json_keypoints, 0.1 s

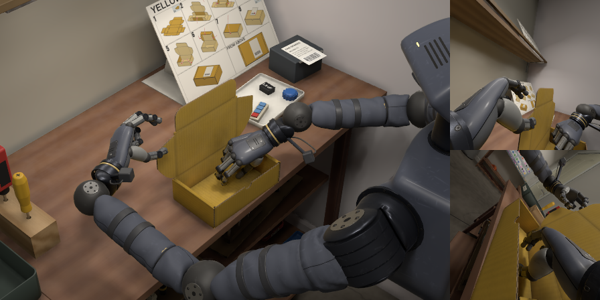R 573 -53 25, 39 21 -90, 21 93 31, 37, tips 13 22 123, 24 74 125, 6 74 125, -10 40 66, -21 39 60. L 648 115 217, -17 -93 -34, -67 36 -65, 52, tips 15 -13 124, 24 -80 125, 6 -80 125, -10 -40 66, -21 -39 59. Base. Camera -268 970 1227, 49 -58 -64, -76 -65 1
{"right": {"points": [526.1, -78.5, 132.2, 566.6, -79.5, 15.6, 578.7, -26.6, 33.4], "thumb": [13.4, 21.9, 123.3], "index": [23.5, 74.2, 125.2], "middle": [5.9, 74.1, 124.7], "ring": [-9.7, 40.0, 65.9], "little": [-21.1, 39.3, 59.6]}, "left": {"points": [667.6, 226.3, 258.1, 623.7, 128.0, 193.9, 671.6, 102.2, 241.1], "thumb": [14.9, -13.3, 124.0], "index": [23.6, -80.1, 125.1], "middle": [6.1, -80.4, 125.2], "ring": [-9.6, -40.4, 65.6], "little": [-21.4, -39.3, 59.4]}, "base": [0.0, 0.0, 0.000]}

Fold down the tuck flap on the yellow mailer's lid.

{"right": {"points": [524.8, -82.4, 117.0, 559.5, -96.0, -4.5, 578.1, -18.3, 21.1], "thumb": [27.5, -4.5, 123.2], "index": [23.8, 74.2, 125.3], "middle": [5.8, 73.6, 124.8], "ring": [-9.8, 40.0, 65.8], "little": [-21.6, 39.4, 59.5]}, "left": {"points": [666.4, 189.6, 257.1, 622.3, 91.6, 192.8, 670.3, 65.6, 239.9], "thumb": [15.0, -13.1, 124.0], "index": [23.2, -80.2, 125.4], "middle": [6.0, -80.9, 124.9], "ring": [-9.6, -40.3, 65.6], "little": [-20.8, -39.3, 58.7]}, "base": [0.1, 0.0, 0.000]}
